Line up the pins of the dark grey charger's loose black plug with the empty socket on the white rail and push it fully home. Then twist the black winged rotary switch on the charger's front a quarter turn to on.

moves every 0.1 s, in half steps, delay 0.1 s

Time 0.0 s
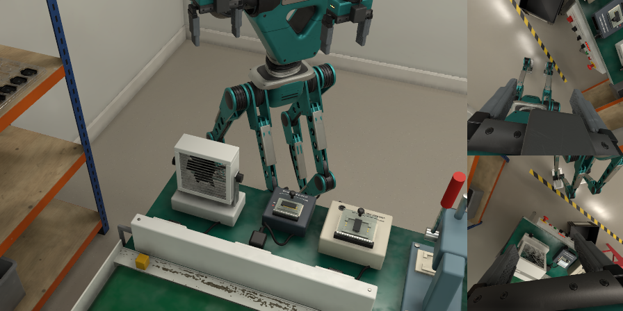C542 R489656526500600500591500542094e430616567 L568664533500600500409500458094e631622569

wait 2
R499500498499504498500
R498500494499510496500
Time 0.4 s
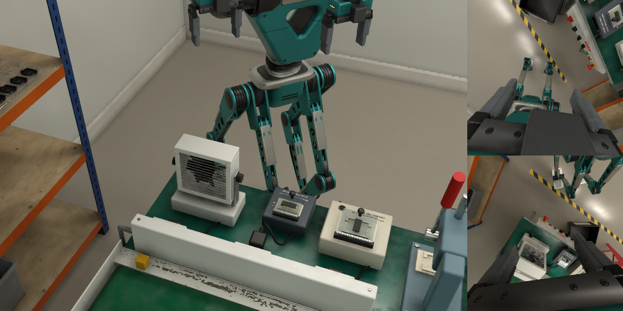C542 R489656526500600500591500542094e430616568 L568664533500600500409500458094e631622569

R495500489501516494500e493512497
R494502485500522493500e491518494
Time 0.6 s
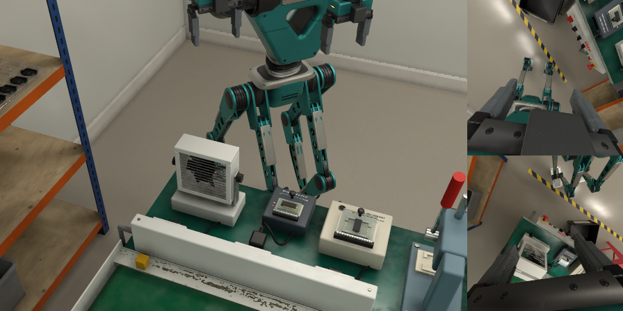C542 R489656525502600500593498537094e429617567 L568664533500600500409500458094e631622569

R492502481500528490500e488522494
R491504480501534487500e487526495
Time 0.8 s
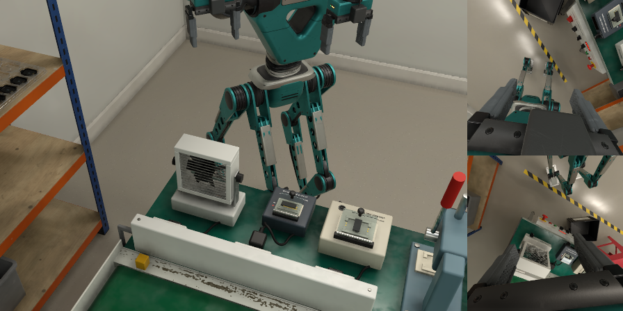C542 R488656523505600499596495528094e428620567 L568665533500600500409500458094e631622569

R490506475501538487500e485530493
R489506471502544486500e486534490
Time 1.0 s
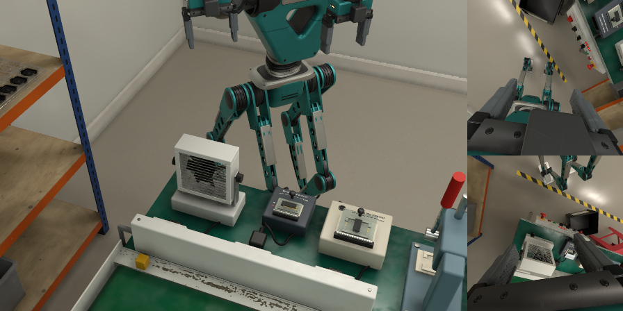C542 R487656520510599499598490515094e426623566 L568664533500600500409500458094e631622569

R489508466506548484500e486538488
R489512464507552483500e487542485
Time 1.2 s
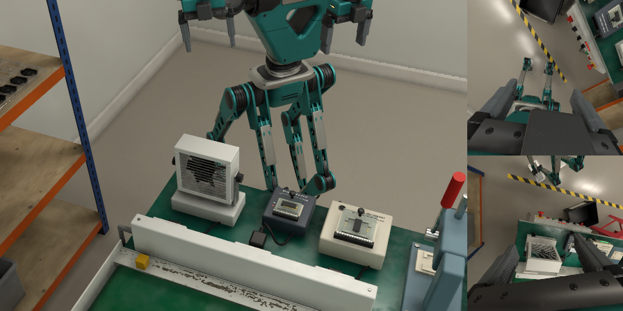C542 R486657518514599498599486502094e426625565 L568665533500600500409500458094e631622569

R490516461512556482500e487544482
R490520458515560483500e490546478
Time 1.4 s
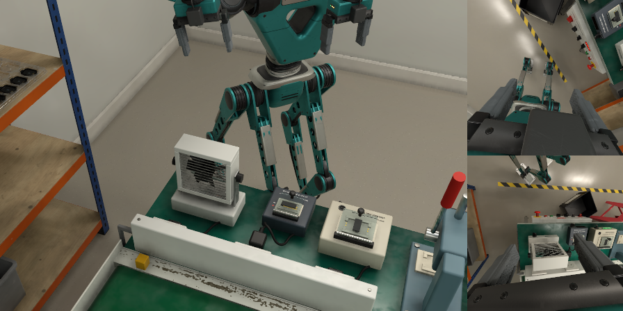C542 R484659513522597498595478476094e423632563 L568665533500600500409500458094e631622569

R494524456517562483500e492550471
R498528452520564484500e495550469
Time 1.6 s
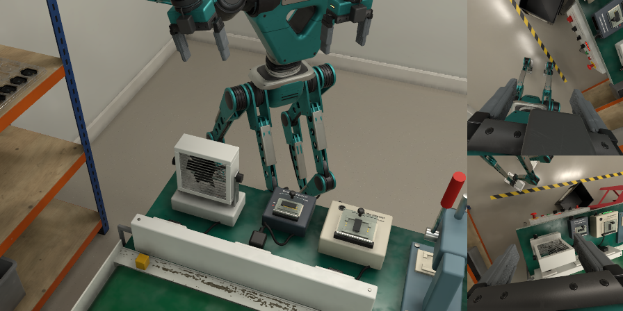C542 R483661508529596498584474453094e423638559 L568664533500600500409500458094e631622569

R502532450523564484500e500548466
R506534449526566484500e504550463
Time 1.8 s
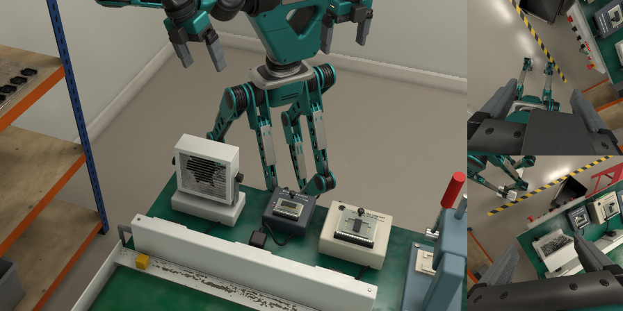C542 R483664503534594498568474432094e423643556 L568664533500600500409500458094e631622569

R512536448528566488500e509546457
R518540449532564490500e515540451
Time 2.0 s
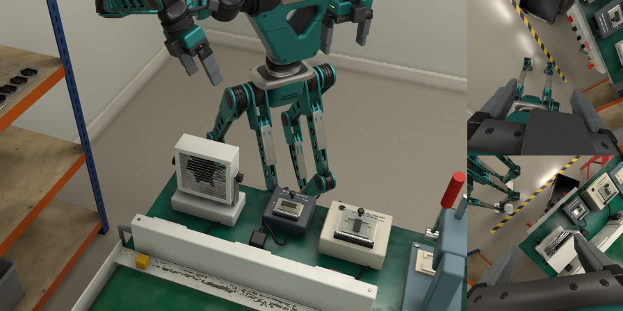C542 R484667498539592498553476419094e423646554 L568665533500600500409500458094e631622569

R525542448534564493500e519538450
R531540449534564496500e525534448
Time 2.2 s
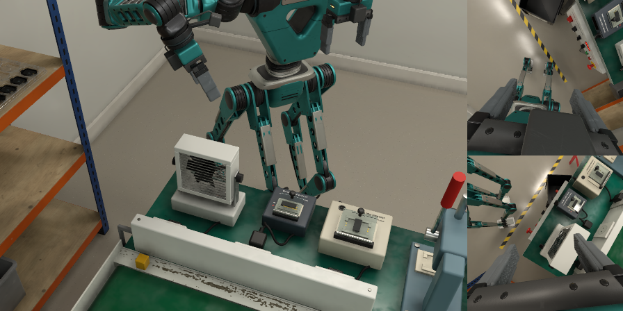C542 R486672492542591500531486406094e425651548 L568664533500600500409500458094e631622569

R535540449534564500500e529528448 Le500500500
R539538451532564504500e533522446
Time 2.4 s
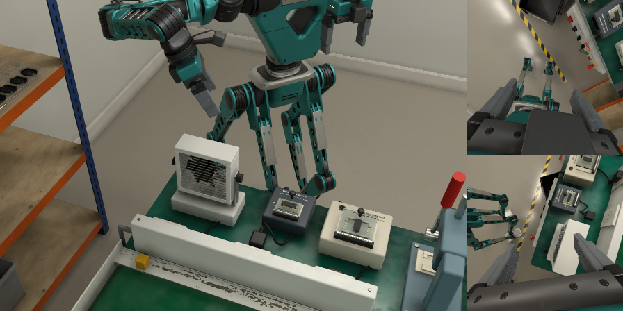C542 R489676487544590502507499400094e427655542 L568664533500600500409500458094e631622569

R545534452530562508500e536514446
R546534454528560509500e539506448
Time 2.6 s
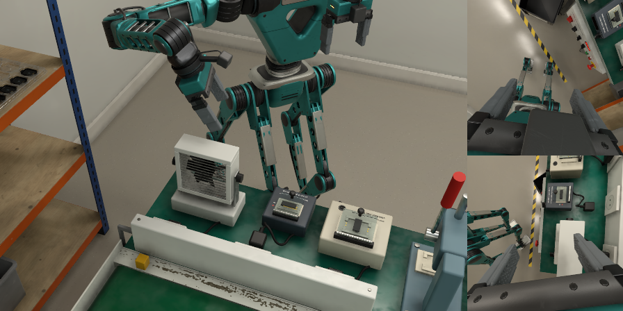C542 R495682480542591503476514404094e434658533 L568665533500600500409500458094e631622568

R545530456525560512500e541500450
R545526459523560516500e543496453
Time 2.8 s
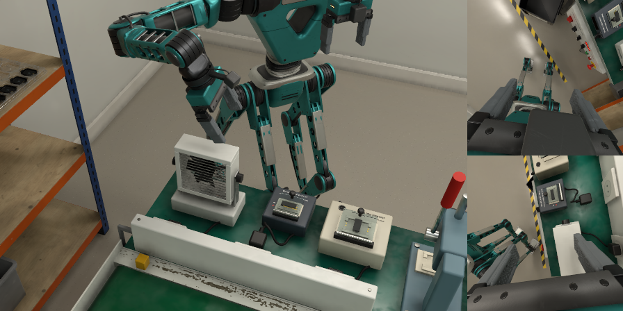C542 R500685475540592504455523414094e438658528 L568664533500600500409500458094e631622568

R542520459519560516500e544490455
R539514461514558517500e546482461 Le500500500
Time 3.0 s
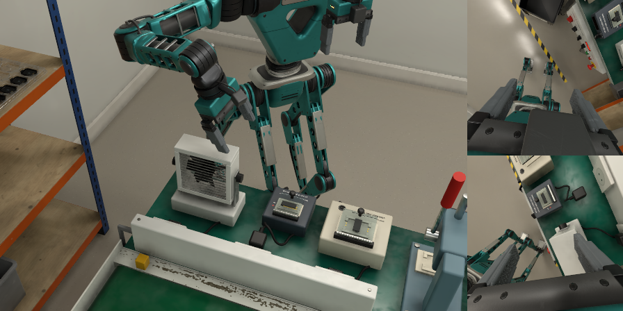C542 R505688470534594503435526429094e444657522 L568665533500600500409500458094e631622569

R536510460510556518500e548476464
R531504461505554518500e544472469
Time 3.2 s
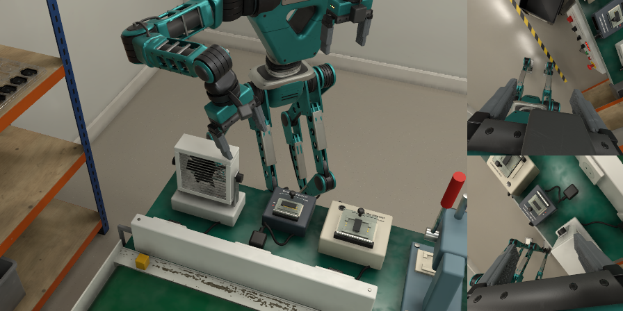C542 R508689467530595502423526442094e446656520 L568664533500600500409500458094e631622569

R526500465501554519500e542474473
R522496465498552518500e543472475
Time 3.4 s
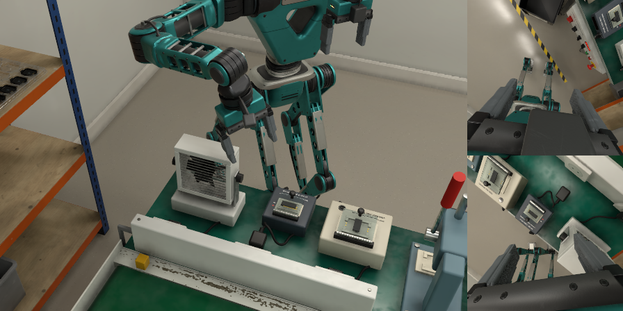C542 R512690462521598498409519464094e454652515 L568665533500600500409500458094e631622569

R519492465494548516500e541470479
R516488467491546516500e537470484
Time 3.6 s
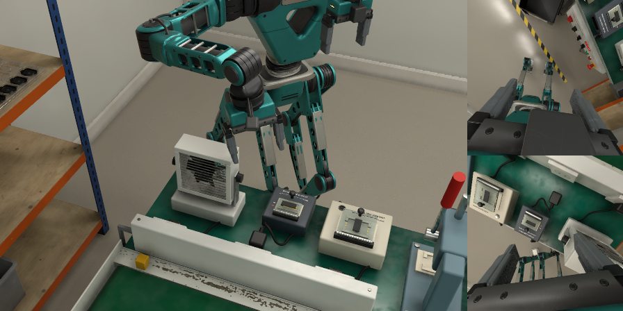C542 R515689458514599494402512483094e458648513 L568664533500600500409500458094e631622568

R511484470490542514500e534470489
R508482473490538510500e529470492
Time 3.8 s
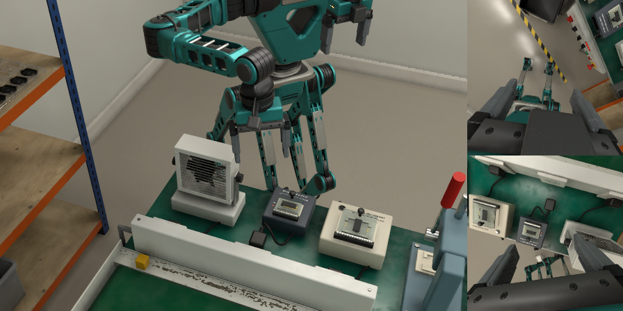C542 R516688454506599489400506500094e462645511 L568664533500600500409500458094e631622568

R504482475489534508500e526478492
R504482478489530508500e523480494
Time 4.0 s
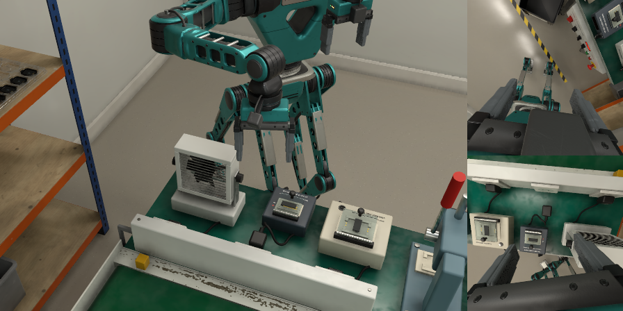C542 R517686451501599484401503514094e465642511 L568664533500600500409500458094e631622569

R502484482490524507500e519480496
R501484484491520504500e514480500
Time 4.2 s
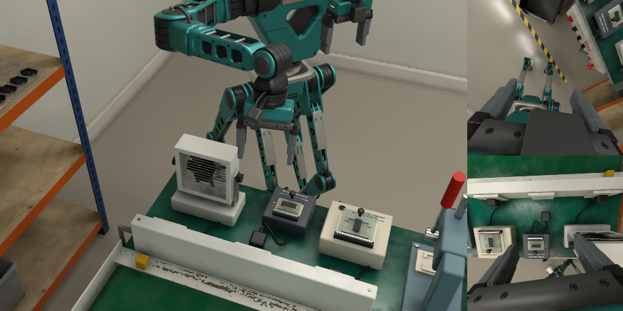C542 R517684449496598480403501524094e468640510 L568664533500600500409500458094e631622568

R501486487492516503500
R500492493495510503500
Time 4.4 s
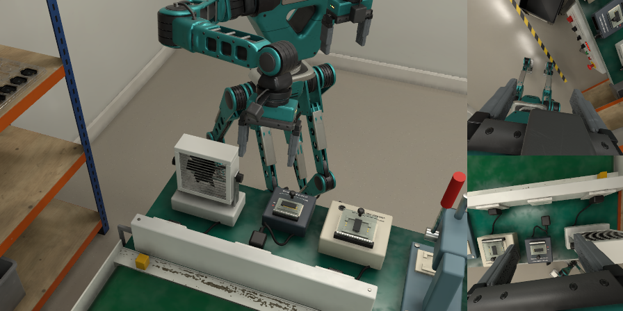C542 R518682447494597478405500530094e468639510 L568665533500600500409500458094e631622568

R500496497497506502500
hold
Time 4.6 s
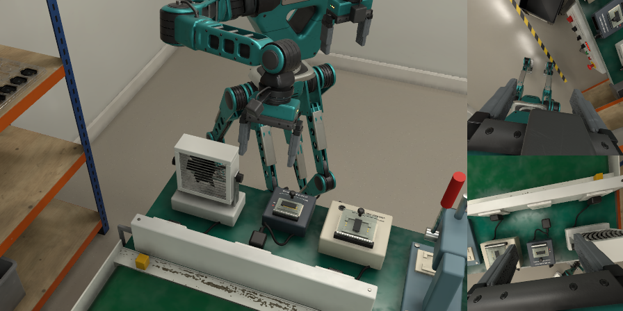C542 R518681446491597476406500534094e470638510 L568664533500600500409500458094e631622568

R500500500
hold
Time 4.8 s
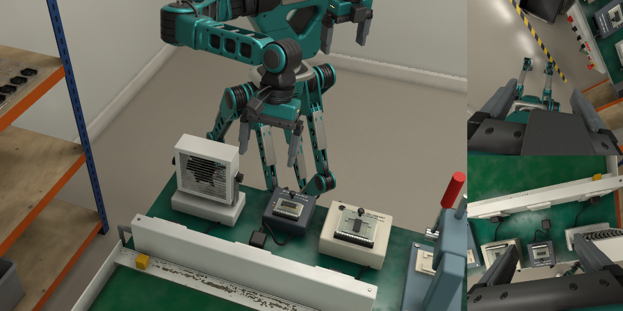C542 R518681446491597476406500535094e470638510 L568664533500600500409500458094e631622568

hold
R498514497503498498497
R497532492506498498490
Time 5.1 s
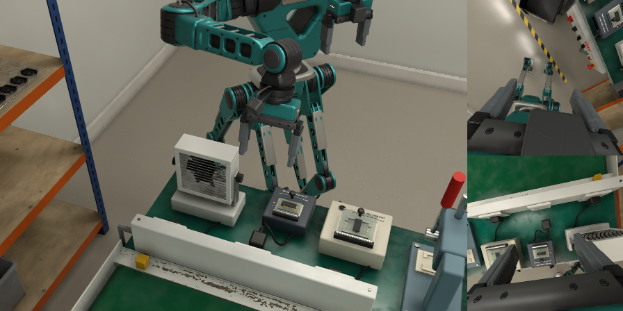C542 R518682446492597476406500534094e470638510 L568664533500600500409500458094e631622568

R495556486510500498500
R493574480514500495482
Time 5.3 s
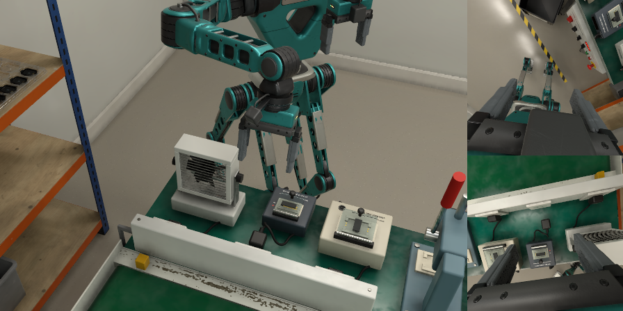C542 R517688445492598480406500534085e471641509 L568664533500600500409500458094e631622568

R492584479514498492500
R492586479514498492493
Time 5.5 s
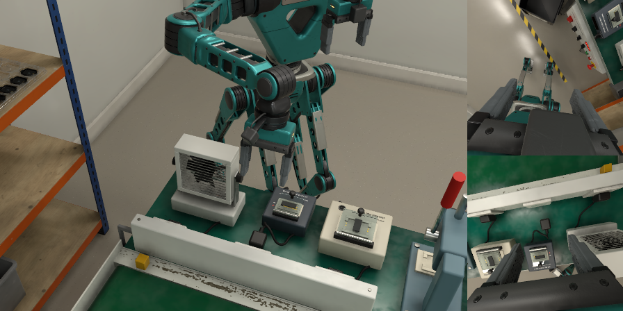C542 R516697442495599486406500534076e473645507 L568664533500600500409500458094e631622568

R492584479514500495500
R493582480514500495494
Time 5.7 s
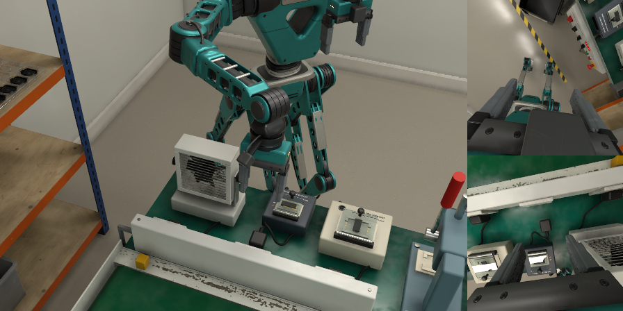C542 R515707440497600492406500534069e476650506 L568664533500600500409500458094e631622568

R495578482511498495500
R494570485508498497496
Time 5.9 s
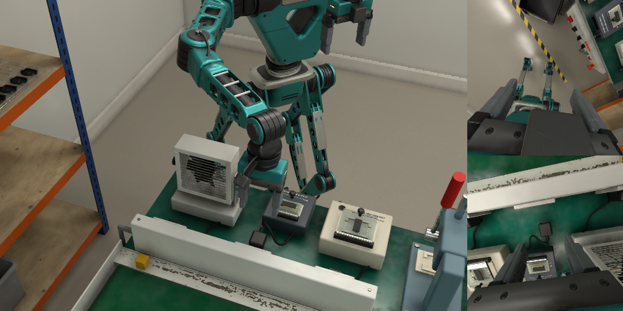C542 R514716438499600496406500533063e481655505 L568664533500600500409500458094e631622569

R496562488
R496554491
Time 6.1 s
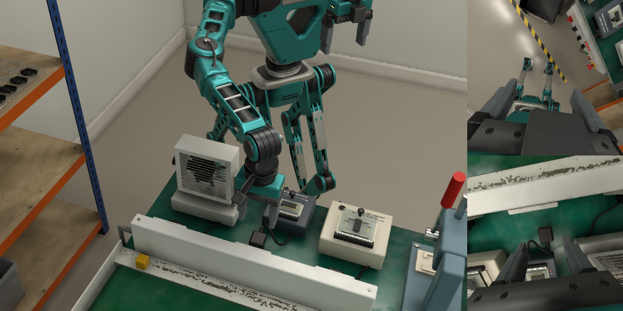C542 R514721437500600498406500533059e483657504 L568664533500600500409500458094e631622569

R497540492
R499526496
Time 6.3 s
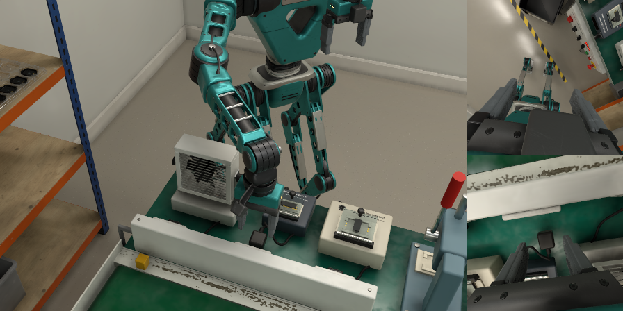C542 R514728436499600498406500533059e486661504 L568664533500600500409500458094e631622568

R502512499
hold
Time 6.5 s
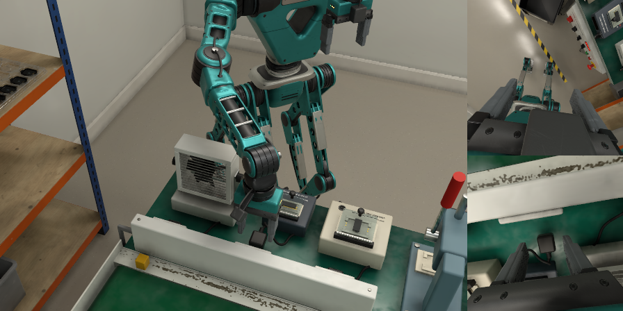C542 R514729436499600498406500533059e487662504 L568664533500600500409500458094e631622568

hold
R497506500500500500497
R497516500
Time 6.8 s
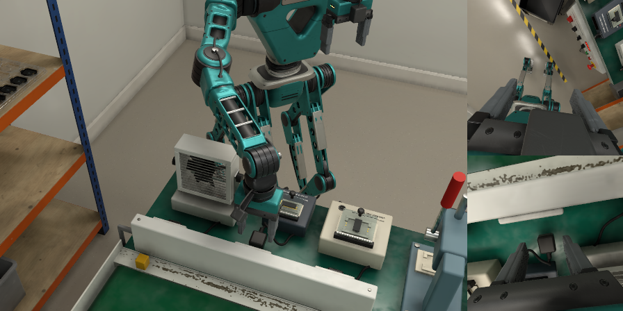C542 R514729436499600498406500533059e487662504 L568664533500600500409500458094e631622568

R500528500
R501534502502502499494
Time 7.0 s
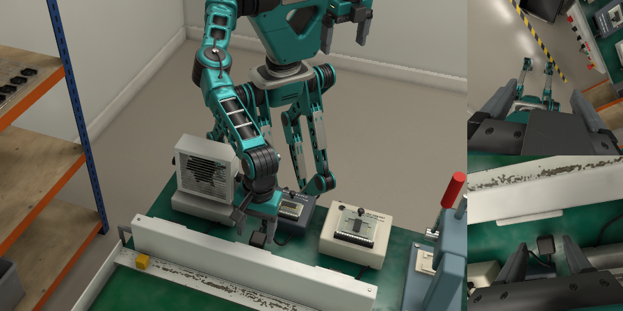C542 R513732435499600498405500533056e488664504 L568664533500600500409500458094e631622568

R501534502
R501528502
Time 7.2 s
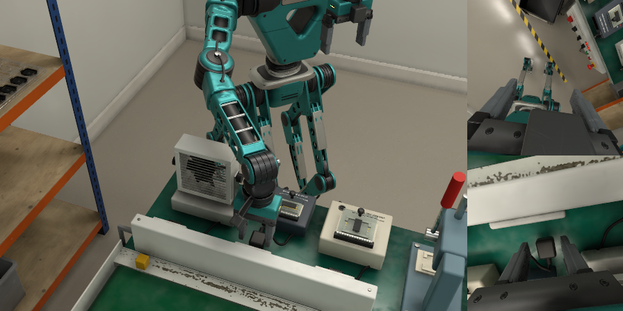C542 R513736436500600499406500534050e489666504 L568664533500600500409500458094e631622568

R500518500
R499510498
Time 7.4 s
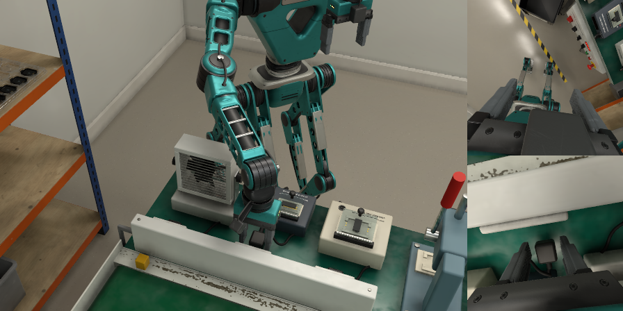C542 R514738436500600499406500533050e490668505 L568664533500600500409500458094e631622568

R500504500
hold
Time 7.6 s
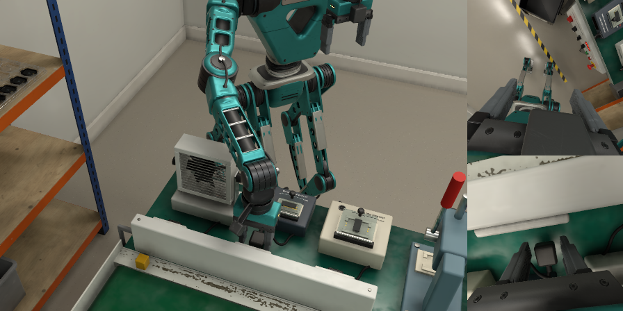C542 R513739436500600499406500534050e491668505 L568664533500600500409500458094e631622568

hold
R500500500500500500474
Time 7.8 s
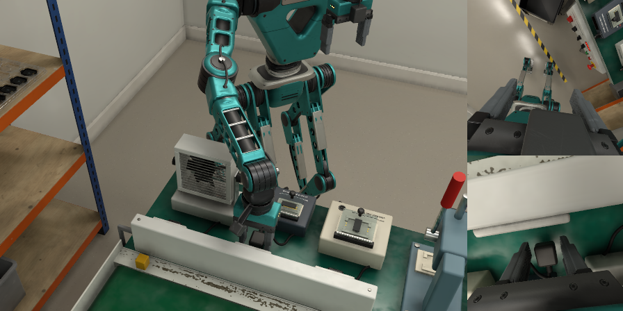C542 R513739436500600499406500534050e490668505 L568664533500600500409500458094e631622568

hold
hold
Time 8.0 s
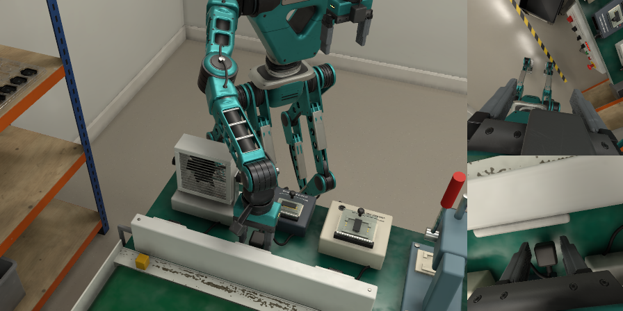C542 R513739436500600499406500534042e490668505 L568664533500600500409500458094e631622568

hold
hold
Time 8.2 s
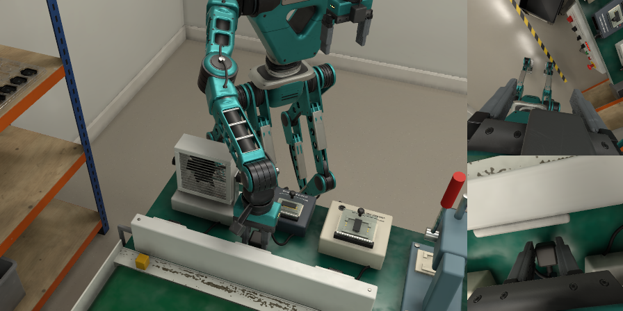C542 R513739436500600499406500534035e490668505 L568664533500600500409500458094e631622568

hold
R500500500
R500496497495500503500
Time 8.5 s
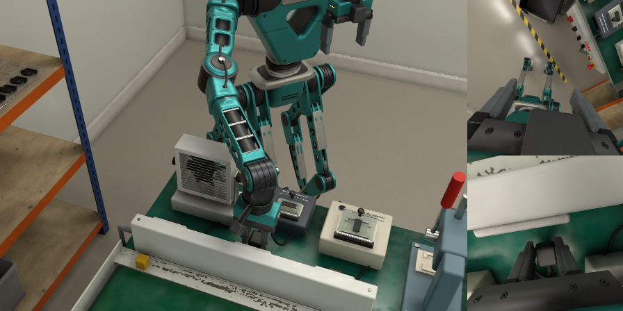C542 R513739436500600499406500534035e490668505 L568664533500600500409500458094e631622568

R502492499487500506500
R500486500479500508500
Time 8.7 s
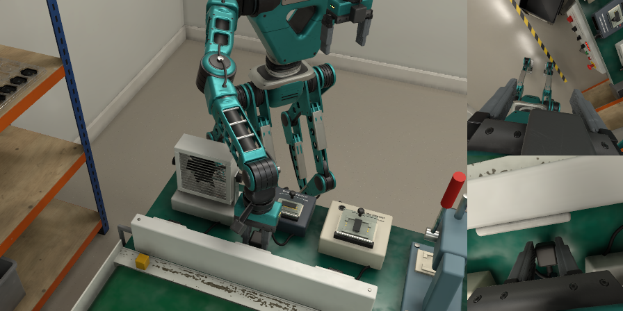C542 R514739436497600494406499533035e487666505 L568665533500600500409500458094e631622568

R500482500472502509500
R503480500469502512500
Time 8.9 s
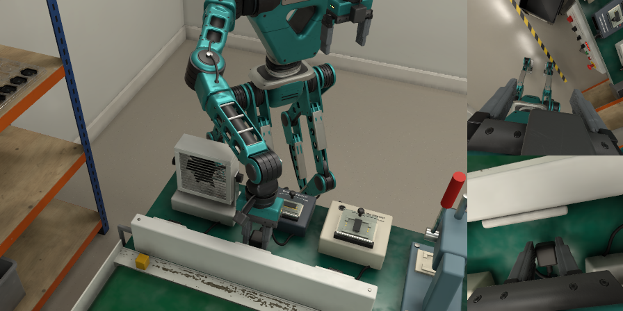C542 R514737436495599486406500534035e483665505 L568664533500600500409500458094e631622568

R504480499468500513500e466466507
R503480500468500510500
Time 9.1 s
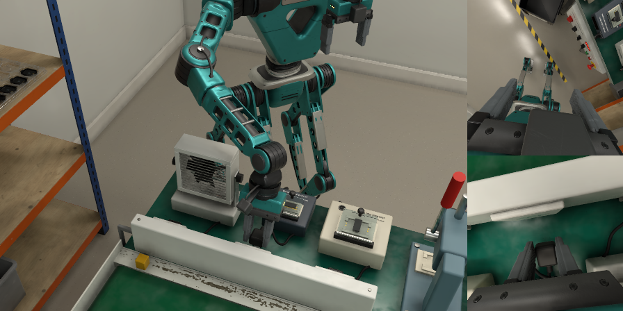C542 R514734435489595471406499534035e476660506 L568664533500600500409500458094e631622568

R503482500468502510500
R502488496469502512500
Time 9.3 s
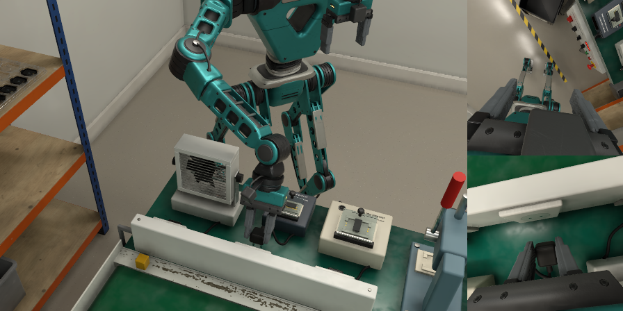C542 R514732436485590460406500535035e473658506 L568665533500600500409500458094e631621568

R503490493468500513500
R501492494466500511500
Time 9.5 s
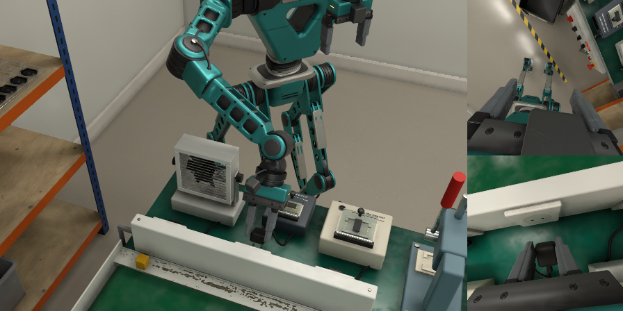C542 R515732435482586452406500535035e473657506 L568665533500600500409500458094e631621568

R501492494466500511500
R501492494468502513500
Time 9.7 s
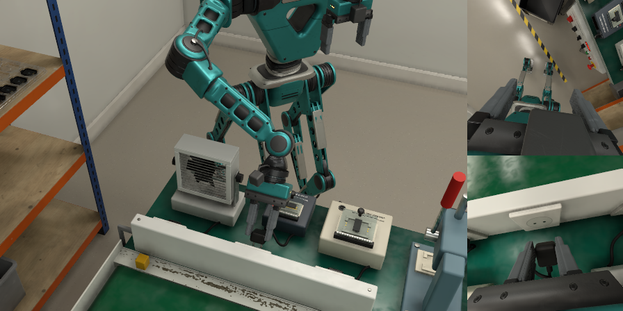C542 R515731434478576439406500535035e473657507 L568664533500600500409500458094e631621568

R501490494468500513500
R501490494469500512500
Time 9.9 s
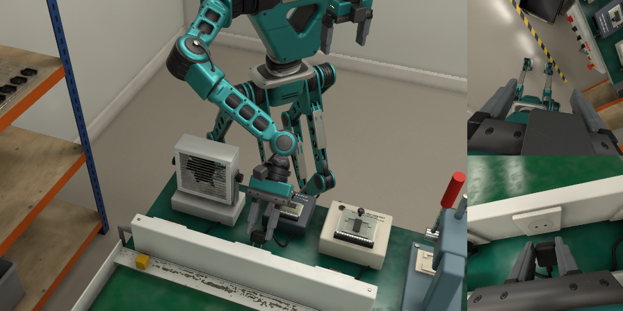C542 R515730434474566430406500535035e474658506 L568664533500600500409500458094e631621568

R502490496469500512500
R503492498474500508500
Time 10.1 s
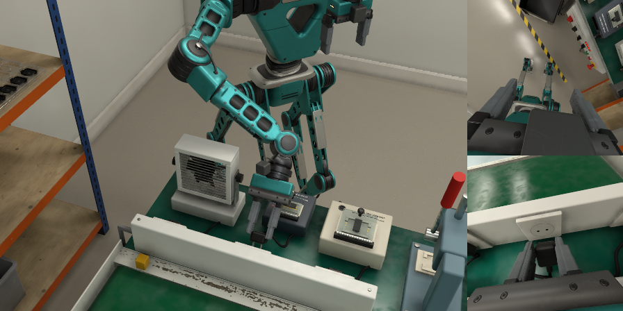C542 R515729434472559425406500535035e474659506 L568664533500600500409500458094e631621568

R500494497483500504500
R500496497492500503500
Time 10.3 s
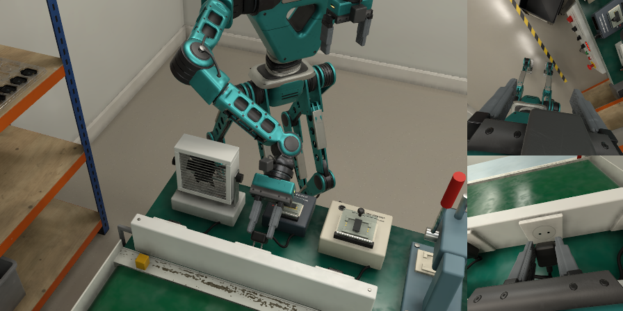C542 R515728433470551419406500535035e476660506 L568664533500600500409500458094e631621568

hold
hold
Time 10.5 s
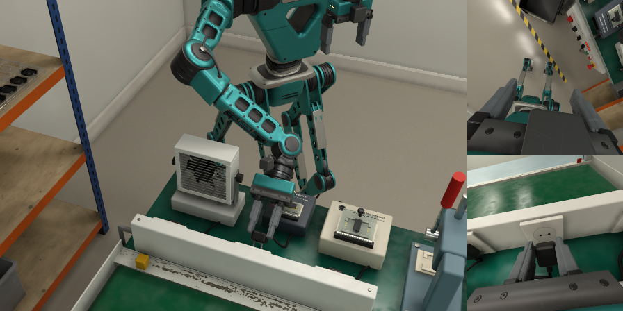C542 R515728433470550419406500534035e476661506 L568664533500600500409500458094e631621568

hold
R498500497496502501500
R497500492490502502500
